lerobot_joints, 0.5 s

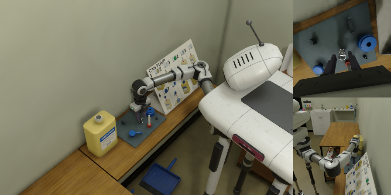R joints 35 96 -86 115 -83 92 -103, 649 167 57, 0 -1 -100, 4 -100 1, 36. Torso joints 527. Base. Camera -325 920 1377, 56 -46 -69, -64 -77 -1
{"j1.pos": 35.4, "j2.pos": 96.2, "j3.pos": -86.0, "j4.pos": 115.1, "j5.pos": -82.8, "j6.pos": 91.8, "j7.pos": -102.6, "grip.pos": 33, "t1.pos": 527.5, "forward.pos": 0.0, "left.pos": 0.0, "turn_left.pos": 0.0}

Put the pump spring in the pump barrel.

{"j1.pos": 35.4, "j2.pos": 96.2, "j3.pos": -85.9, "j4.pos": 115.1, "j5.pos": -82.8, "j6.pos": 91.8, "j7.pos": -102.6, "grip.pos": 18, "t1.pos": 527.5, "forward.pos": 0.0, "left.pos": 0.0, "turn_left.pos": 0.0}
